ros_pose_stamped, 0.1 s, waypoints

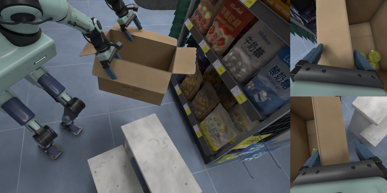R 271 282 632, 47 12 -87, 30 -95 3, 94. L 198 572 652, 55 21 -81, 3 -97 -23, 94. Camera 620 -229 1259, -20 57 -80, 86 48 13
right_pose: {position: {x: 0.2705, y: 0.2817, z: 0.6323}, orientation: {x: -0.957, y: -0.149, z: -0.249, w: 0.026}}
right_gripper: {position: 0.0940}
left_pose: {position: {x: 0.1979, y: 0.5722, z: 0.6517}, orientation: {x: -0.951, y: 0.019, z: -0.286, w: 0.118}}
left_gripper: {position: 0.0940}

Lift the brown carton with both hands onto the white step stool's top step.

right_pose: {position: {x: 0.2931, y: 0.2579, z: 0.7045}, orientation: {x: -0.962, y: -0.105, z: -0.252, w: 0.009}}
left_pose: {position: {x: 0.2404, y: 0.5714, z: 0.7250}, orientation: {x: -0.948, y: 0.064, z: -0.287, w: 0.123}}
left_gripper: {position: 0.0937}
